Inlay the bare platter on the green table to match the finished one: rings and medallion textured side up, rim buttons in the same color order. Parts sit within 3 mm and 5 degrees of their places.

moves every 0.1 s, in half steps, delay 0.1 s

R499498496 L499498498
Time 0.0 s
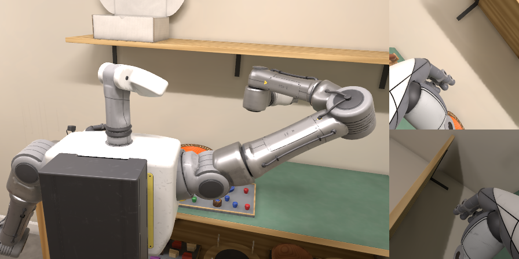C521 R585571562509500600599513491104t509490633i525612635m507613635r489613631e599560444 L421626571593501537537503407104t509510633i525388635m506387635r489387631e354691478

R499494496 L499494498
R498484497e498484501 L498486497e500486500
R498472497e498468501 L498474497e500472497
R499458496e498458501 L498460497e502460499
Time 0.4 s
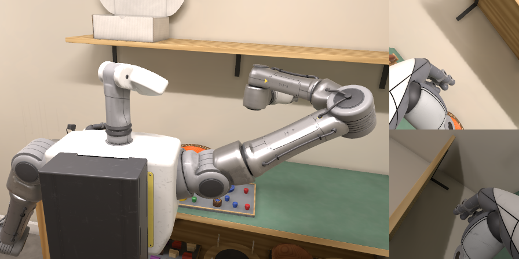C521 R585569562509500600599513491104t509490633i525612635m507613635r489613631e599559444 L421624571593502538537503407104t509510633i525388635m506387635r489387631e353690478

R499448496e500456500 L499450498e500456507
R499444496e497454500 L499444498e499452513
R499450496e497454500 L499450498e499454508
R499454496e498456501 L499454498e500458503
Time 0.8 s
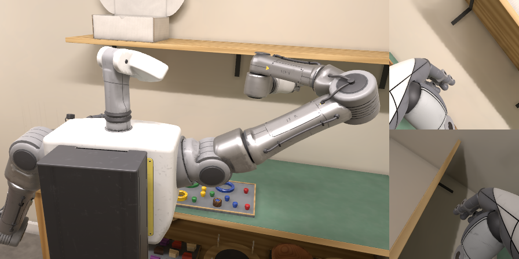C521 R585558562509500600599513491104t509490633i525612635m507613635r489613631e599550444 L421614571593502537537503407104t509510633i525388635m506387635r489387631e353681479

R498456497e500456503 L499456498e500458500
R498456497e500456503 L498456497e502458499
R500456497e498456501 L498456497e502458499
R499456496e500456500 L499456498e500458500
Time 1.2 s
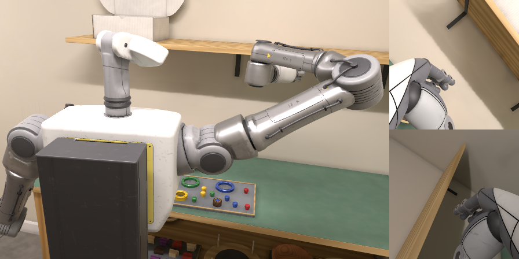C521 R585549562510500600599513491104t509490633i525612635m507613635r489613631e599541444 L421605571593502537537503407104t509510633i525388635m506387635r489387631e353672479

R499454496e498454501 L499454498e501456502
R499454496e498454501 L499456498e500456500
R499454496e498454501 L498456497e500456500
R499454496e498456501 L498456497e500456500
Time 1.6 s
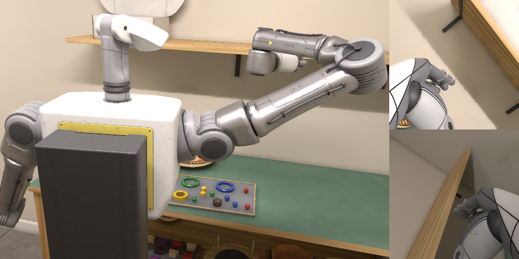C521 R585540562509500600599513491104t509490633i525612635m507613635r489613631e599531444 L421596571593502537537503407104t509510633i525388635m506387635r489387631e353663479

R499458496e500456503 L498458497e502458499
R499466496e501458504 L499466498e501460492
R498478497e501470504 L499480498e502472489
Re500486503
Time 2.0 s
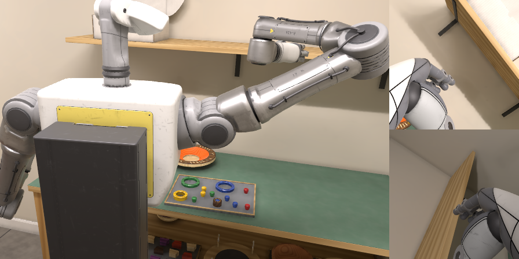C521 R585532562510500600599513491104t509490633i525612635m507613635r489613631e599523444 L421588571593502537537503407104t509510633i525388635m506387635r489387631e353654479

hold
hold
hold
L498496497
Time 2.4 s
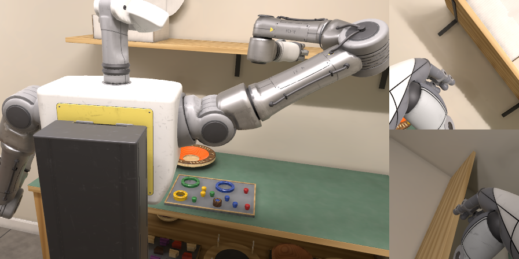C521 R585532562509500600599513491104t509490633i525612635m507613635r489613631e599521444 L421588571593502537537503407104t509510633i525388635m506387635r489387631e354653478

B500501499
B499503494
B497506486
B495511477
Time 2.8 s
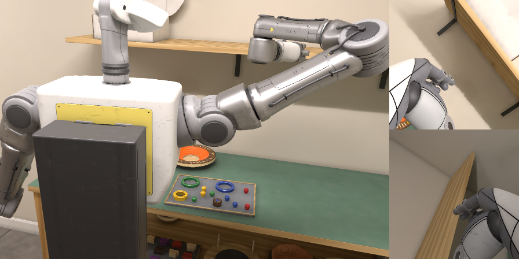C521 R586532561511500599599513489104t509490633i525612635m507613635r489613631e598521443 L422588571593502536536503407104t509510633i525388635m506387635r489387631e353653478

B493515469
B492519461
B491523453
B490527446
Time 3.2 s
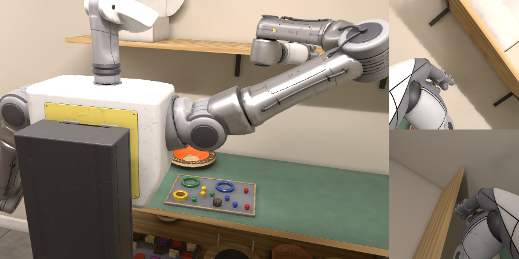C521 R591532544520500598597513480104t509490633i525612635m507613635r489613631e593521429 L428587571596502527527503404104t509510633i525388635m506387635r489387631e351653485

B488530439
B487532433
B487535428
B486537424
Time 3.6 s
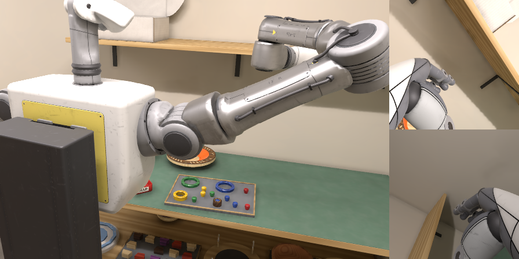C521 R595532514538500593592513462104t509490633i525612635m507613635r489613631e577521402 L441588570600502509509503400104t509510633i525388635m506387635r489387631e349653499

B485539421
B485541418
B485542416
B485542415
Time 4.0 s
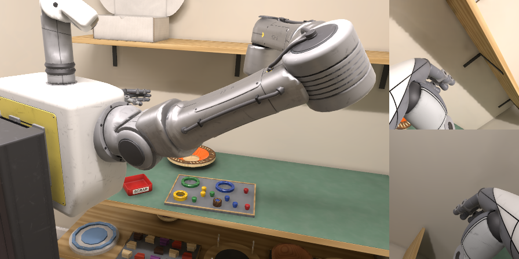C521 R593532475558500581580513442104t509490633i525612635m507613635r489613631e549521371 L455587566599502485485503401104t509510633i525388635m506387635r489387631e350653517

B485542414
B485541415
B485540417
B485539420
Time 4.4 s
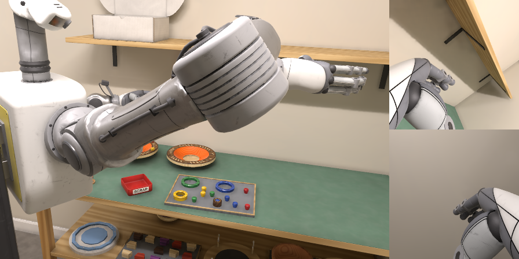C521 R580532436577500564564513424104t509490633i525612635m507613635r489613631e512521345 L470588558592501461461503408104t509510633i525388635m506387635r489387631e356653537

B486538424
B487536428
B488533433
B488530439
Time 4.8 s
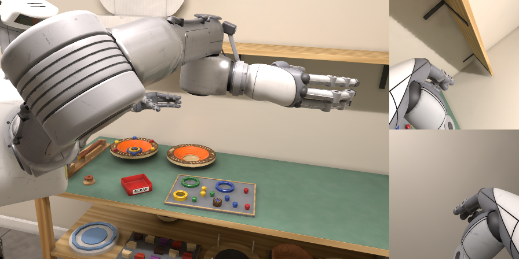C521 R561532404589500546545513412104t509490633i525612635m507613635r489613631e474521331 L480587548581501442442503419104t509510633i525388635m506387635r489387631e365653553

B489526445
B491523452
B492519460
B493516468
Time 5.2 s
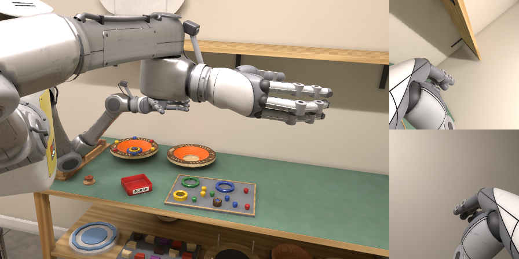C521 R544532385595500531531513406104t509490633i525612635m507613635r489613631e445521325 L486587539572501430430503428104t509510633i525388635m506387635r489387631e373653563

B495512476
B497508484
hold
hold
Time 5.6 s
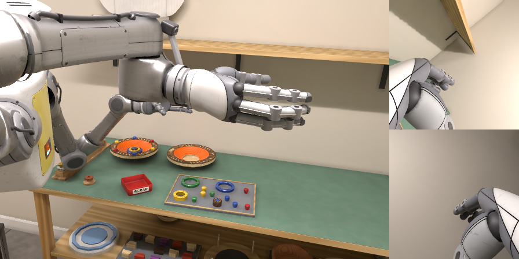C521 R536532379597500525525513404104t509490633i525612635m507613635r489613631e431521325 L488588536567501426426503433104t509510633i525388635m506387635r489387631e378653567

hold
hold
hold
hold
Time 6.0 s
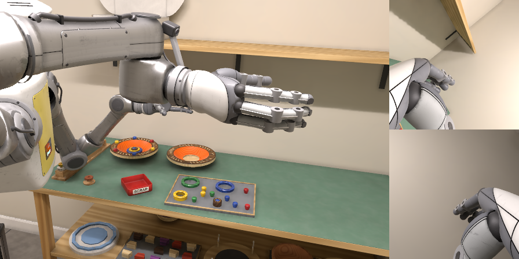C521 R537532378597500525525513404104t509490633i525612635m507613635r489613631e431521325 L488588535567502426426503433104t509510633i525388635m506387635r489387631e378653567

hold
hold
hold
E506500
E526501
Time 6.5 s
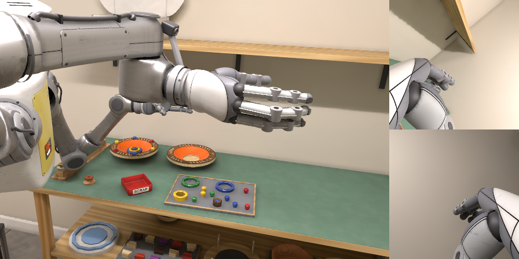C521 R537532378597500525525513404104t509490633i525612635m507613635r489613631e431521325 L488588536567502426426503433104t509510633i525388635m506387635r489387631e378653567

E557502
E591503
E620504
E638504
